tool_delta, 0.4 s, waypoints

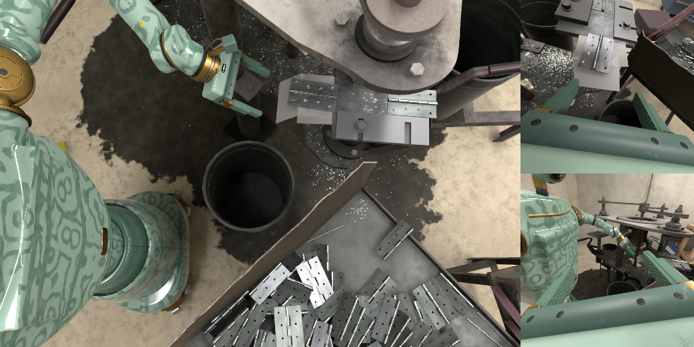R -149 556 -230, -13 7 99, 95 -29 15, 110. L -12 782 358, 79 60 -15, -18 -1 -98, 88. Camera 1743, -1 98 22, 100 1 0

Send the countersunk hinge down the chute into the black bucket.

R500500500 L497496499502492501500
